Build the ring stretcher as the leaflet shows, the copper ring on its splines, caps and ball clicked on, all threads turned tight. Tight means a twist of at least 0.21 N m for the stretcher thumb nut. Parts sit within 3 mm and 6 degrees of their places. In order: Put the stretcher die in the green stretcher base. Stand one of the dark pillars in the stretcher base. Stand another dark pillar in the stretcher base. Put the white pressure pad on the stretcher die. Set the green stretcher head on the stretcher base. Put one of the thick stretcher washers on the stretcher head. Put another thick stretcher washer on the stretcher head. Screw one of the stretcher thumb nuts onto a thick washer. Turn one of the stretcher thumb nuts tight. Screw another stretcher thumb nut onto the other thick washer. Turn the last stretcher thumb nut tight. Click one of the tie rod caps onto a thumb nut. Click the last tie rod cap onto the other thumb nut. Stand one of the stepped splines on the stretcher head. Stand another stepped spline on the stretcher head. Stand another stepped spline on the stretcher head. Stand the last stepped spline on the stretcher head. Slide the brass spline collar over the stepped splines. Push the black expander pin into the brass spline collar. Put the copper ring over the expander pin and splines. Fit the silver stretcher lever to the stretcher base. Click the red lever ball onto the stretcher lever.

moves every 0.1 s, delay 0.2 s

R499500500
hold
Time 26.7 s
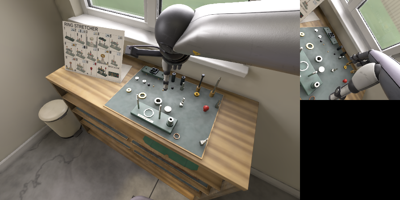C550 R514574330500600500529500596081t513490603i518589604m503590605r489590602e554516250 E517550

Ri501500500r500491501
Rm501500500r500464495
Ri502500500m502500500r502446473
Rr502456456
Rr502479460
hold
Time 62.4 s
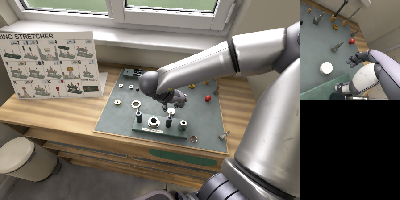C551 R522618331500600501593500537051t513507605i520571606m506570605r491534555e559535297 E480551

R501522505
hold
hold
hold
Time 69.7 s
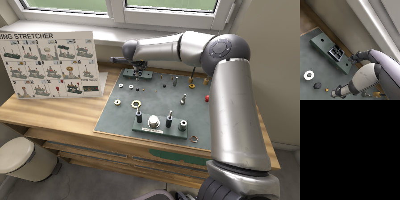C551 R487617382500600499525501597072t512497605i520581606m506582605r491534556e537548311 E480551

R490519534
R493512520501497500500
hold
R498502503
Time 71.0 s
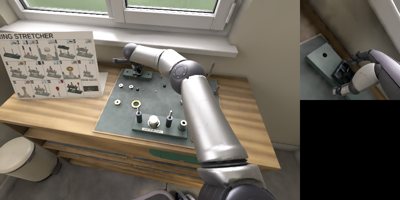C551 R483630398500600500518500598065t513500605i520578606m505578605r491534556e523567316 E480551

Rt500503500i500496500m500495500
Rt500503500i500496500m500495500
Rt500503500i500496500m500499500
Rt500503500i500496500m500501500
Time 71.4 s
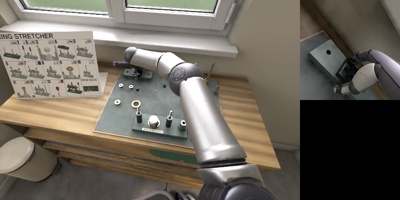C551 R483633398500600500518500598055t513504605i520572606m505571605r491534556e523569316 E480551

R499499498t500505500i500498500m500496499
Rt501519498i499491499m500488498r500500498
Rt502533494i498484498m499482496
R499498498t503536492i498481497m499481495r500500497
R499491498t503537490i499479496m499479494
R500485498r500500498
R501480493r500500498
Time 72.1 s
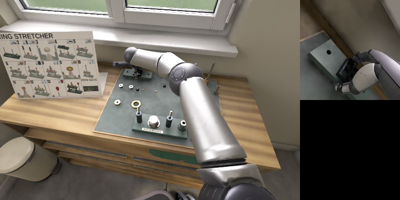C551 R483633398500600500518500598050t512508605i519570605m505570605r491534553e523569316 E480551

R503477485i498480497r500500498
R507475472
R510471461r500500498
R513469450
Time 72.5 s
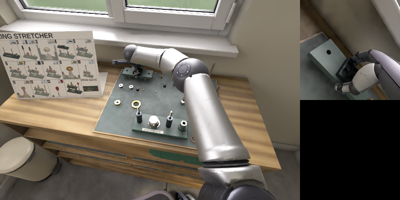C552 R483629395501600500518500598050t513507605i520570605m505570605r491534551e525565315 E480551

R515468442
R516468436r500501498
R517469434
R516469434
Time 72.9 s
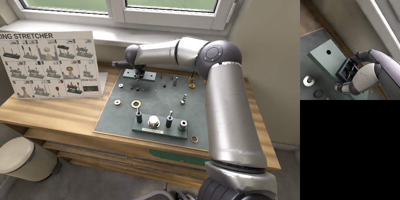C552 R487621381500600500518500598050t513507605i520570605m505570605r491534549e536552312 E480551

R517470434
R516469434r500501499
R516470433
R516470433
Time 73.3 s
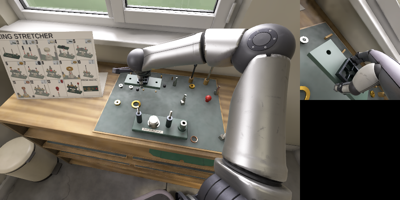C552 R492613361500600500518500598050t513507605i520570605m505569605r491535547e549541304 E480551

R517471433
R516472435
R516474438
R513477445e528500480
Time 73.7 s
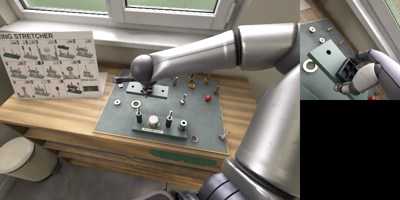C551 R498604340500600500518500598050t513507605i520570605m505569605r491536547e560534295 E480551

R511482455e525507488
R508489468e518511497
R505496480t501538490r500501500e511511502
R502505489e505512507
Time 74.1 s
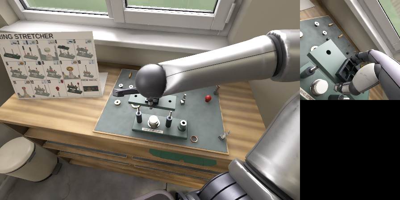C551 R502599324500600500518500598050t513507605i520569605m505569605r491536547e569533288 E480551

R500512495e501511509
R499511498500500500500
hold
hold
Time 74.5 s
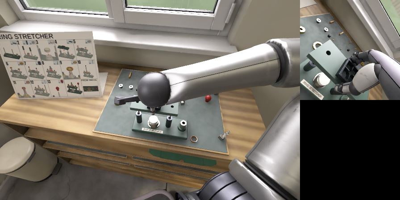C551 R503601320500600500518500598050t512507605i520569605m505569605r491536547e571537290 E480551

hold
hold
R499498499
R499499499499500499500
R499502499
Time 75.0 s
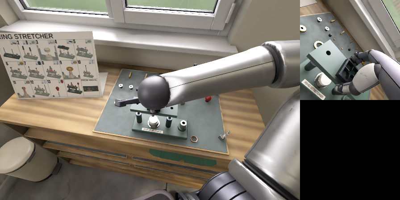C551 R503603321500600500518500598050t512507605i520569605m505569605r491536547e571538291 E480551

R499503499
R499504499
R499503499
R499502499
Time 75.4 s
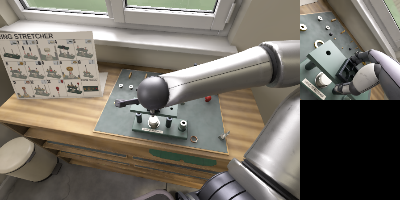C551 R503604321501600499518501598050t512507605i520569605m505569605r491536547e571538291 E480551

hold
hold
hold
hold
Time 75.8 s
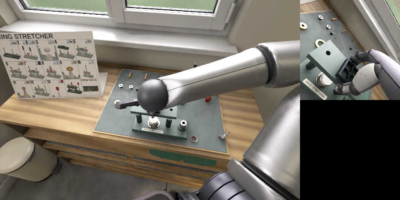C551 R502606321501600499518501598050t512507605i520569605m505569605r491536547e570538292 E480551

R500502498501500501500
R500509499
R500517499
R499521499t504538490
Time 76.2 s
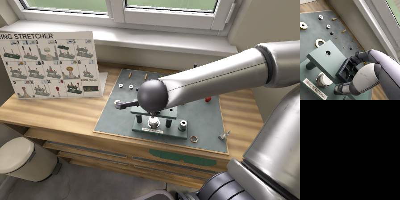C551 R502606321501600499518501598050t512507605i520569605m505569605r491536547e570538292 E480551

R499520499
R499516498
R499509498
hold
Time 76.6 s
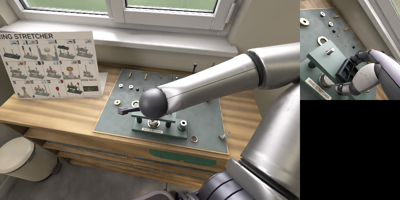C551 R503613321500600500518500598050t512507605i520569605m505569605r491536547e568540295 E480551

hold
hold
hold
R500500499500501500500t501520498i500490499m500490498
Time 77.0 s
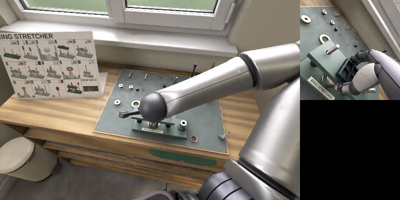C551 R502616321500600500518500598050t513507605i520569605m505569605r491536547e567540296 E480551

R500500499500502500500t499500500i500499500m500499500
Rt500499500i500502500m500501500
R499500498500502500500t500498500i500503500m500503500
R499500498500503500500t500497500i500504500m500504500
R499498499t500492499i500507500m500508500r500499502
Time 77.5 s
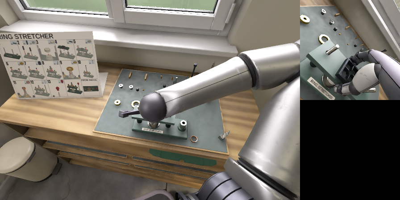C551 R503616321500600500520500598054t512505605i520571605m505571605r491536547e567540296 E480551

R499488500i500509500m500510500r500499504
R497477503500501500500t500496500i500505500m500506500r500499504
R493468508m500501500r500499505
R488464514500501500500t500501501r500499504
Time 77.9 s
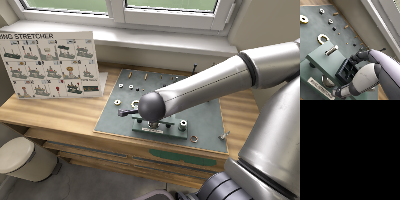C551 R503614321500600500522500598070t512498604i520580606m505580605r491535549e567540296 E480551

R482468523500502500500r500499504
R476475531
R468487541500503500500
R462498550500503500500t501501500
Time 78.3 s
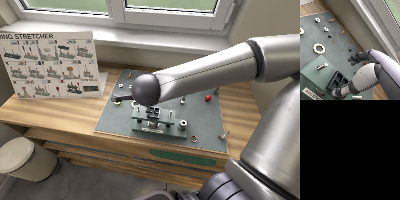C551 R499604326499600500523501597069t512498605i520580606m505580605r492534554e566537294 E480551

R458509555501504500500
R457518557501504500500
R457524557501504500500
R458529556501504500500
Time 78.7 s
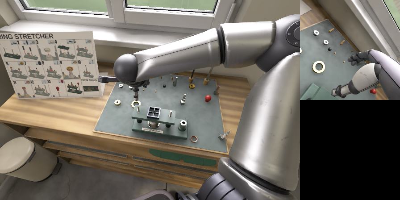C551 R488604341500600499527501596068t513499605i520580606m505580605r492534555e554535299 E480551

R458532555501503500500
R459535553501503500500
R461536551501503500500
R464536547501503500500
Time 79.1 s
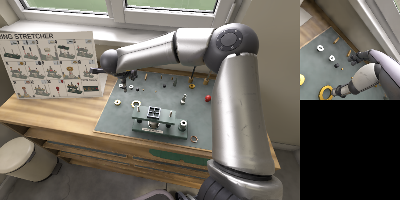C551 R475612359500600499531501595068t513499605i520580606m505580605r492534555e536542307 E480551

R470532538
R477527529502502501500
R486523518
R493520510
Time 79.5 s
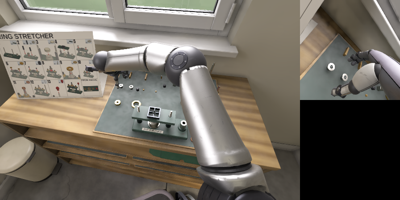C551 R464623374501600499534501594068t513499605i520580606m505580605r492534555e519555312 E480551

R497514504501500500500
hold
hold
hold
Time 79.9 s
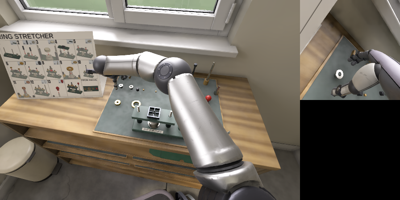C551 R462629377500600500535500594068t513499605i520580606m505580605r492534555e513562312 E480551

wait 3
Rt500507500i500492500m500492500
Rt500510500i500489500m500488500
Rt500510500i500489500m500488500
Rt500509500i500490500
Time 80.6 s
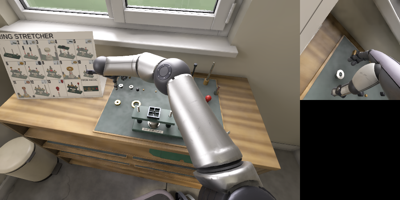C551 R462630378500600500535500594065t513500605i520578606m505578605r492534555e513563312 E480551

Rt500508500i500495500m500495500
Rt500502500i500496500m500496500
Rt500503500
Rt500502499i500497499m500497499
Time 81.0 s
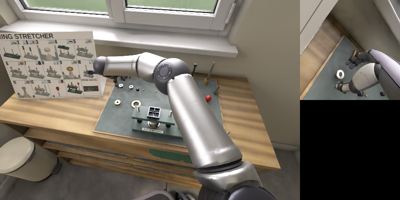C551 R462630378500600500535500594041t513512605i520565606m505566606r492534555e513563312 E480551

R500503499t500510498i499494499m500495498r500500498
R501510499t500501500i500501500m500501500r500500501
R501517499i500502500r500500501
R501520499m500503501
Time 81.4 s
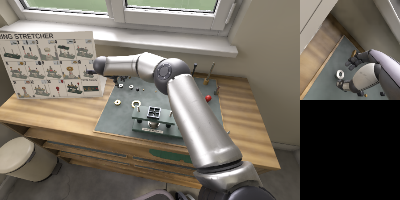C551 R462630378500600500535500594033t513516604i520561605m505562605r492534555e513563312 E480551

R500517499i500501500
hold
hold
R500503498
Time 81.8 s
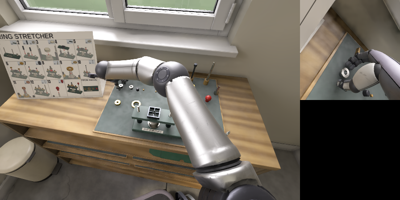C551 R462636378500600500535500594036t513516605i520563605m505564605r492534556e512566313 E480551

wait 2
Rt499498500
R500500499t500505500i500496500m500495500
R500495499
R499493499i500496500
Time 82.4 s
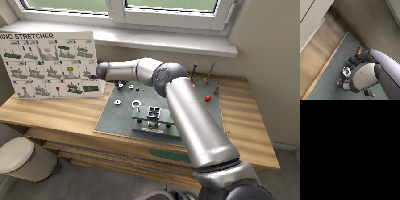C551 R462636378500600500535500594035t513516605i520563605m505564605r492534556e512566313 E480551

Rt500506500i500496500m500495500
Rt499505500i500496500m500495500
R500497499t499505500i500496500m500495500
R500498499t500505500i500496500m500495500
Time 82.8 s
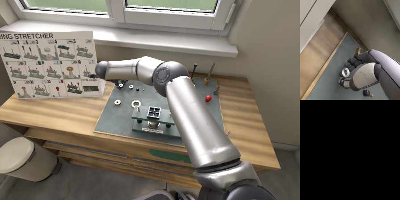C551 R462635377500600500535500594024t513522605i520558605m505558605r492534556e512566313 E480551

Rt500505500i500496500m500495500
Rt500500499i500501500m500497500
Rt501506498i500499499m500499499r500500499
Rt501509497i500497499m500498498r500500497
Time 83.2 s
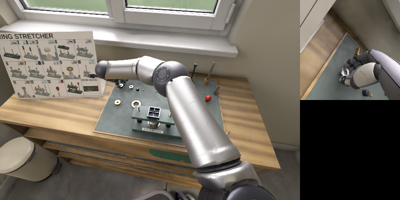C551 R462634378500600500535500594017t512525605i520555606m505553606r492534556e512565313 E480551

Rt501508498i500497499
R500494499
R500484498r500500498
R502471495m500497499r500500498
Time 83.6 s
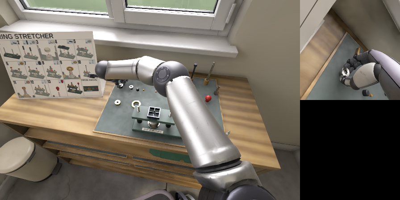C551 R462634377500600500535500594016t513526604i520555605m505553605r492534553e512565313 E480551

R505460489r500500498
R510454479r500500498
R516451467r500501498
R521454456i499497499
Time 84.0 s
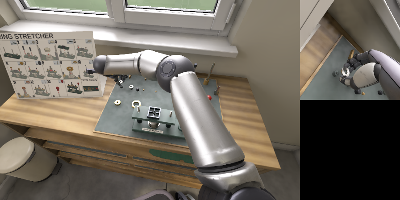C551 R463626376500600500535500594016t513526604i520555605m505553605r492534551e514561312 E480551

R526458447r500501499
R529464441
R531470437e546466483
R532475434
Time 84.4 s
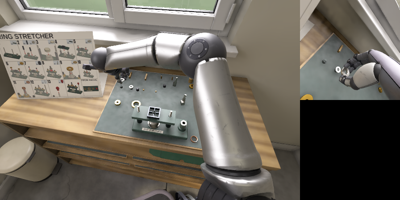C551 R469612363500600501535499594016t513526604i520555605m505553605r491535549e525547309 E480551

R533480433
R532484434
R530489438
R526493446
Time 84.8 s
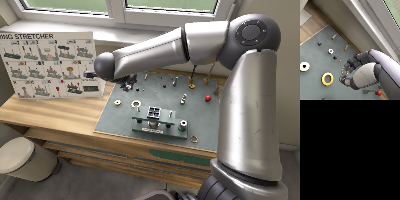C551 R479605343499600501534499594016t513526604i520555605m505553605r491535549e539537304 E480551

R521496457
R515501469
R509506481
R504508490
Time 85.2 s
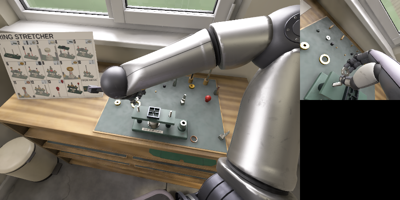C551 R487602327500600501534499594016t513526604i520555605m505553605r491535549e549532298 E480551

hold
R500503498
hold
hold
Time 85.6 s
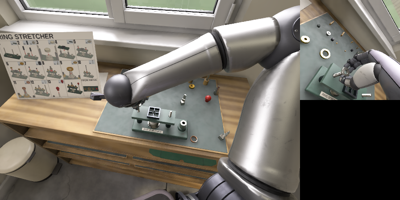C551 R489604323500600500535500594016t513526604i520555605m505553605r491535549e551532297 E480551

hold
R498501499501500499500
R497502498501500498500
R497502498t499507499i500497500r500500499
R498502498501500499500
R499503499
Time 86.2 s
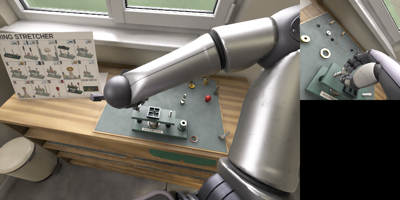C551 R489605323501600501535499594016t513526604i520555605m505553605r491535549e550532297 E480551

R499505499
R499506499
R499505499
Rt501507498m500496499
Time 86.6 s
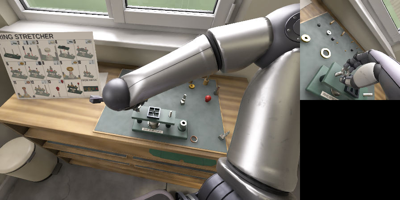C551 R488606323501600501535498594016t512526605i520555605m505554605r492535548e549531298 E480551

R500502500
hold
hold
hold
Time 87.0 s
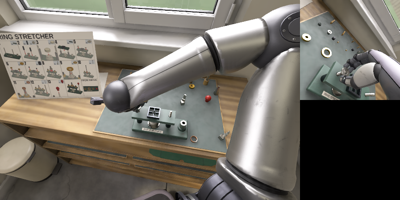C551 R488607323502600502535498594016t512526605i520555605m505554605r492535548e548532298 E480551

R499499499
R499500499
R499505499501500501500
R499510499503500501500t502507498i499496499
R500514499
R500515499
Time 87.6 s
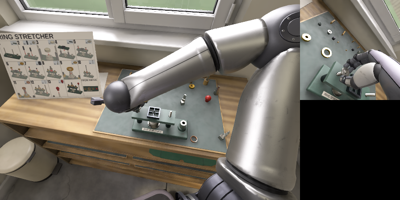C551 R488608323501600502535498594016t512526605i520555605m505554605r492535548e548532298 E480551

hold
R499506499
hold
hold
